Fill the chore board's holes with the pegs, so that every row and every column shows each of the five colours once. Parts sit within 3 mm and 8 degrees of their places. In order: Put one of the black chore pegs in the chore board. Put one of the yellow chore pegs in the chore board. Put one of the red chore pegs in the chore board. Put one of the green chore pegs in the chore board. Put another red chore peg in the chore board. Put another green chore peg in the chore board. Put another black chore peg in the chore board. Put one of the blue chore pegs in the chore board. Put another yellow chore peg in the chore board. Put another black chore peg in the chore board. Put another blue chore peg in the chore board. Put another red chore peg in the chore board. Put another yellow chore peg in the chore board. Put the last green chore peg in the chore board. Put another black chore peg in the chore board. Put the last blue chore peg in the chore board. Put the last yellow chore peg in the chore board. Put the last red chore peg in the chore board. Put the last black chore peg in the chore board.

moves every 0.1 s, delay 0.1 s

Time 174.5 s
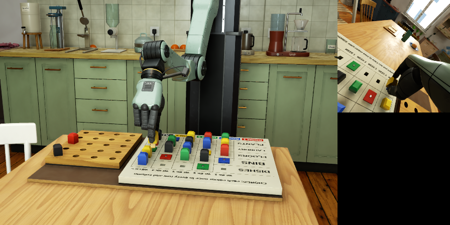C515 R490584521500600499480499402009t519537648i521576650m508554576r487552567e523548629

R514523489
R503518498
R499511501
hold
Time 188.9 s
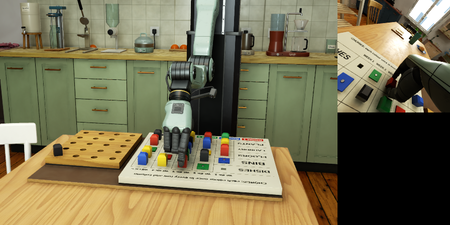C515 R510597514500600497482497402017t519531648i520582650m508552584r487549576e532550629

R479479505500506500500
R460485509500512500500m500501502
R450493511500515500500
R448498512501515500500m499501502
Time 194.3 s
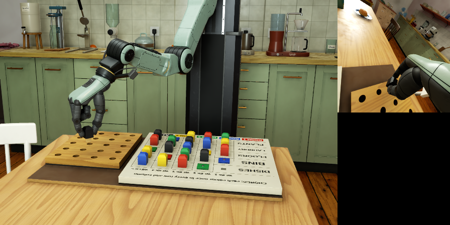C515 R442583530498600499419498442008t519538648i521577650m508553577r487551568e509540624

R551500489500488499500
R550501490501489499500
R549501489500489499500
R550500489500489499500
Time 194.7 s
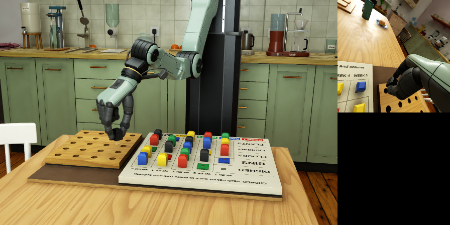C515 R464583525498600499430498429008t519538648i521577650m508554576r486552567e519545626

R550500490500489499500
R550500489500488499500
R550500489500488499500
R549500490500489500500
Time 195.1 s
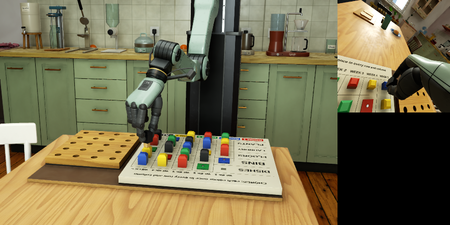C515 R487583520499600498444498417008t519538648i521577650m508554576r486552567e526548628

R549500490500489500500
R550500489500489499500
R550500489500489499500
R550500489500488499500
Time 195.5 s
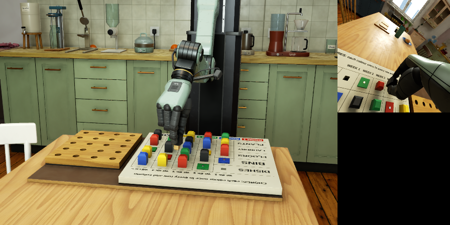C515 R509583516499600498459498409008t519538648i521577650m508554576r486552567e533549628

R550500490500488499500
R549501490500489499500
R544508490500490499500
R536519492500492500500
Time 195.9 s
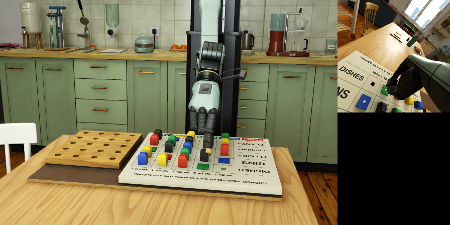C515 R531583511500600499475498403008t519538648i521577650m508554576r486552567e539549626

R524523495499495500500
R510521498499498499500
R501514500
R498506500
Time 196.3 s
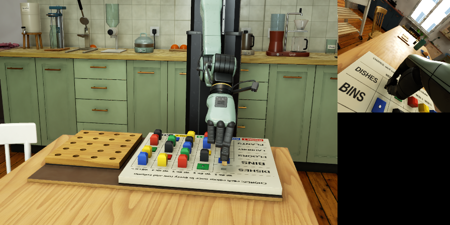C515 R540593509500600498481498402008t519538648i521577650m508554576r486552567e543549626

R499502500500500500500
hold
R500501500
hold
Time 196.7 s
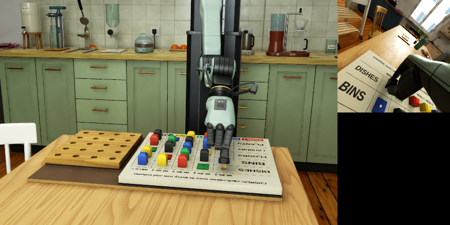C515 R539594509500600498481498402008t519538648i521577650m508554576r486552567e542549626

hold
hold
R500500501499500500500
R500500502498499500500
R499501502
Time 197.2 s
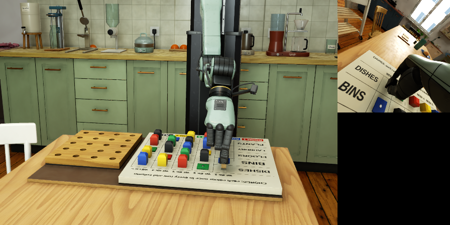C515 R539594509500600498481498402008t519538648i521577650m508554576r486552567e542549626

R499503501
R500505500
R501505500
R500504500
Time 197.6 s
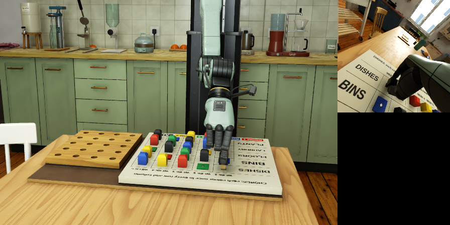C515 R539595510500600497482497402008t519538648i521577650m508554576r486552567e542550627

R500504500
R500505500
R500505500
R500504500
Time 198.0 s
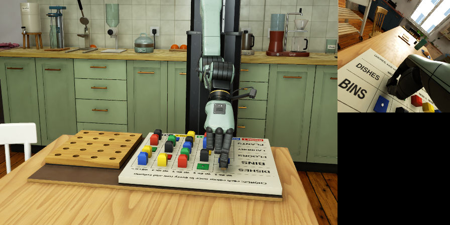C515 R539597509500600497482497402008t519538648i521577650m508554576r486552567e542550628

R500504500
R500503500
hold
hold
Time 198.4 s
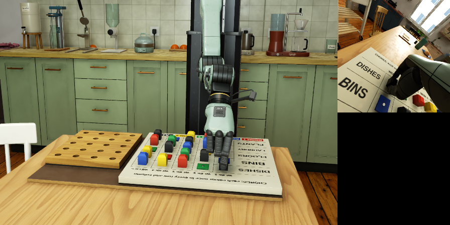C515 R539599509500600497482497402008t519538648i521577650m508554576r486552567e542550628

Rt502510498i502488497
Rt501503499i501496499
Rt500499500i500501500
hold
Ri500501500
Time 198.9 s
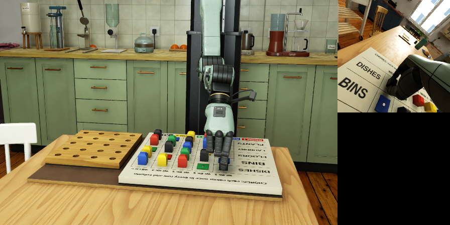C515 R539599509500600497482497402011t520536649i521578650m508554576r486552567e542550628

Rt500499500i500501500
Rt500497500i499503500
Rt500495500i499504500
Ri499503500m500499503r500499502
Rt500497500i500501500m500499507r501498507
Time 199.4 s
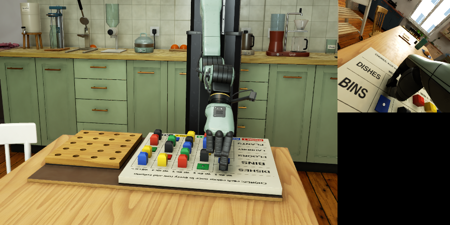C515 R539599509500600497482497402017t519532649i520582650m508554576r486552567e542550628

R500499500m500500507r501497508
R500492500m500500503r501498508
R500483501m500498505r500499505
R500470502m500499506r500500504
